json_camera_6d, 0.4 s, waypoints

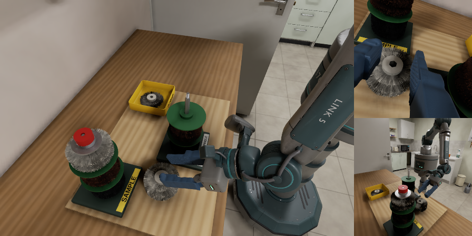R -12 111 525, -83 8 55, 34 -71 62, 43. Camera 1443, 1 -67 -74
{"arm": {"position": [-0.012, 0.111, 0.525], "rotation": [-0.442, -0.698, -0.563, 0.336, -0.711, 0.618], "gripper": 0.043}}

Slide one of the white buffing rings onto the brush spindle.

{"arm": {"position": [-0.038, 0.138, 0.554], "rotation": [-0.442, -0.698, -0.563, 0.329, -0.710, 0.622], "gripper": 0.043}}
